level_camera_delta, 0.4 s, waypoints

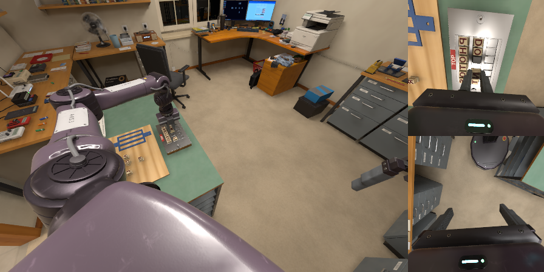R 370 281 69, 0 100 0, -82 0 58, 110. L -188 578 534, 0 100 0, 89 0 46, 18. Base. Head 35 50. Camera 661, 0 77 64, 100 0 0

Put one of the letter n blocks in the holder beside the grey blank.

R499500499500500500500 L499506502500500500492 B500500500 E500500
